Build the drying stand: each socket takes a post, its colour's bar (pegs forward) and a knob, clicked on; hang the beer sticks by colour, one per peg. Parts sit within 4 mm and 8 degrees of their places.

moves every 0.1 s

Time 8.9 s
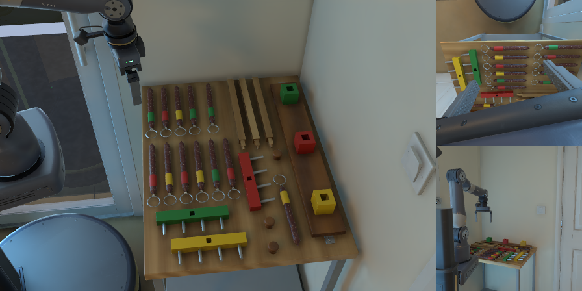C548 R448686461499600500462500592110e369602449

hold
B502497495
B508488481
B515477463
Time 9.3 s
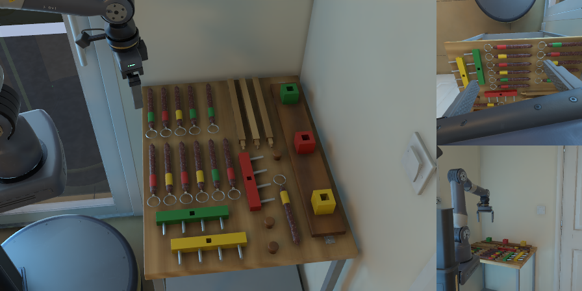C548 R452686456500600500465500594110e371602447

B521467449
B524462440
B524462440
B522465444
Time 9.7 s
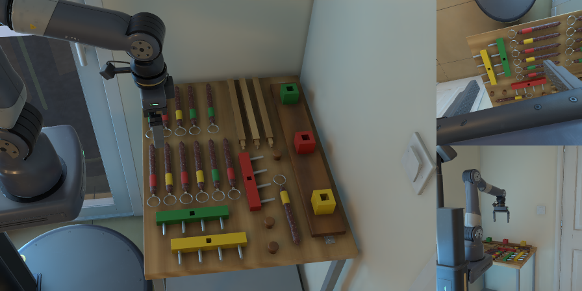C548 R468686426499600500482500598110e386602433

B517473457
B510484474
hold
R498499502
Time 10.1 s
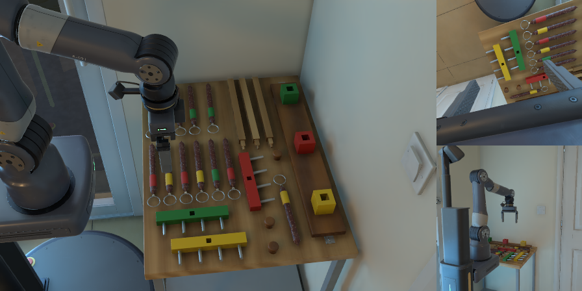C548 R472686414499600500489499599110e393602425

hold
hold
hold
R505505516502505503460
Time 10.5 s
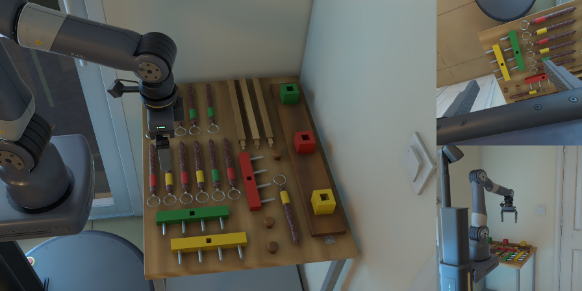C548 R472686416499600501490499599110e393602425

R510511534504511505460
R513518544506514507460
R513522547507515508460
R514524548507516508460
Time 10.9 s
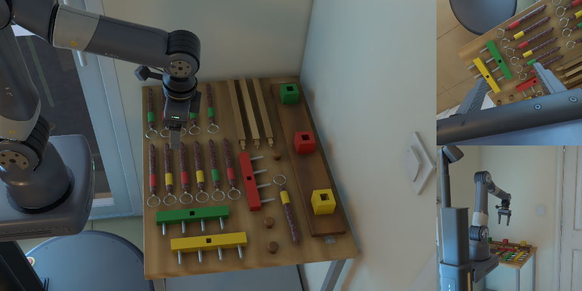C548 R478694435489599510511491599075e405603426

R514524548507516508460
R514524549507516508460
R514524549507516508500
R515524549507516508500
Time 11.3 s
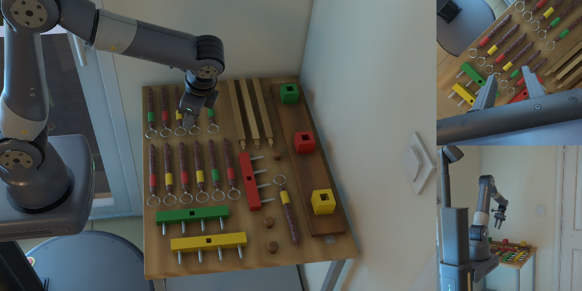C548 R485705456481595523536485592039e421607430

R515523548507516508500
R515523549508517508500
R515523549508517507500
R515524549507517508500
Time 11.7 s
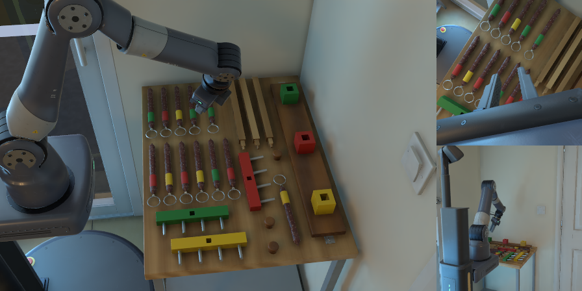C548 R491715478477590537560483578031e436614436

R515523548507516508500
R516523548508516507500
R516523548508516507500
R516522547507516508500
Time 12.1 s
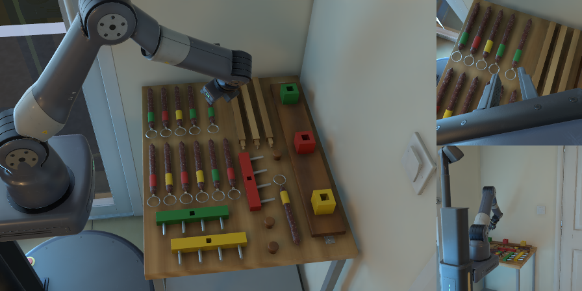C548 R499726499477582552578484560031e448624445

R516522548507517508500
R517523548507517508500
R517523548507517508500
R517524547507517507500
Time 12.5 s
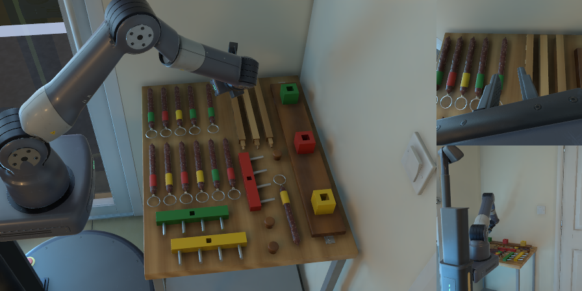C548 R506736520481574564592491538031e457637454

R517524546508517507500
R516525545508516507500
R515525540507515507500
R510524527505511505500
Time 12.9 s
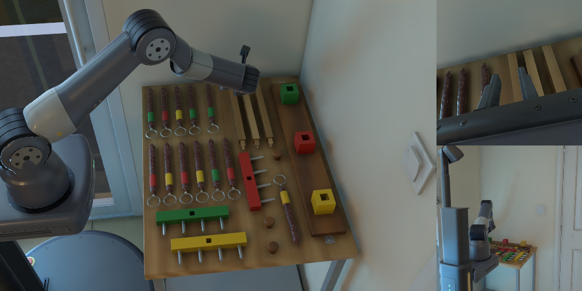C548 R513748538489566574599499516031e463652463

R506520514503507503500
R503511505502504501500
R501503500
hold
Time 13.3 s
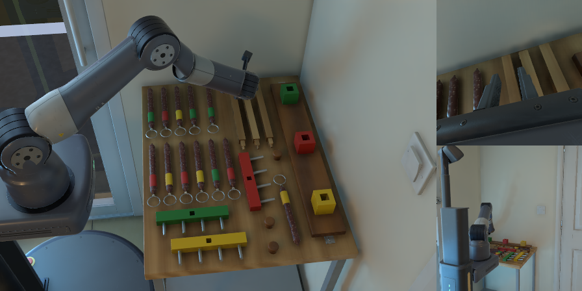C548 R514752541491564576599500511031e465657466

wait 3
R499498499
R498497498
hold
R499498499
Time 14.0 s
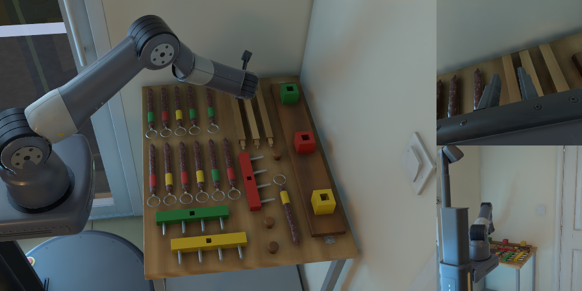C548 R514752541491564576599500511031e464657466

hold
hold
R497510499
R496519499499500501500
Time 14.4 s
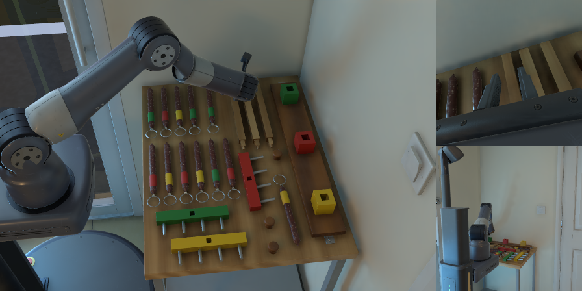C548 R513755541491564576599501511031e465658466

R497521499
R498518499
R499513499
R499508499
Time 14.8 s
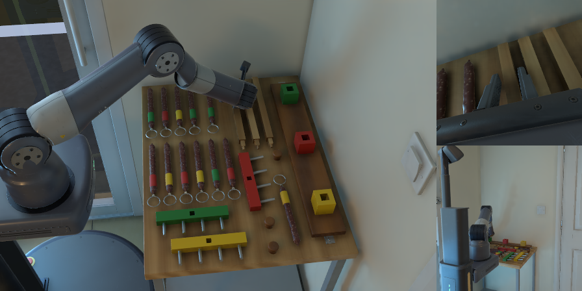C548 R513763541490565576599501511031e467664467

R499503499
hold
hold
R499499499500500500469
hold
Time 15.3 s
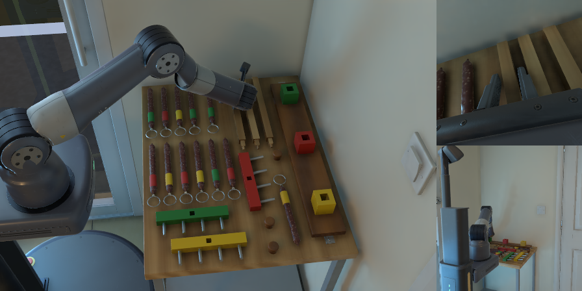C548 R513763541491565576599501511030e467664467

hold
hold
hold
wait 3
R502486493499497497500
